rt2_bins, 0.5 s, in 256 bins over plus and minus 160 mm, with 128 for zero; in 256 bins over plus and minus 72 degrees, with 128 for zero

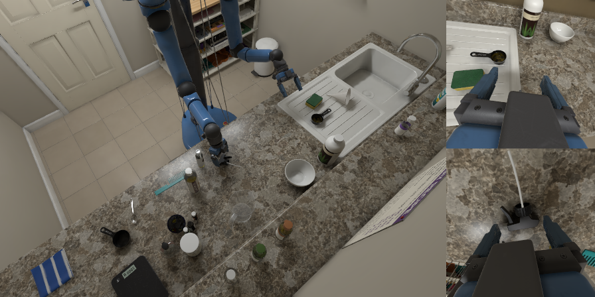R 665 -300 31, 15 7 -99, 41 -91 0, 92. L 635 238 153, 85 -15 -50, -18 -98 0, 92. Base. Camera 1225 -652 1215, -43 28 -86, 61 79 -4

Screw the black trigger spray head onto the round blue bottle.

0 130 128 117 128 128 128 4 128 128 128 128 128 128 4 128 128 128
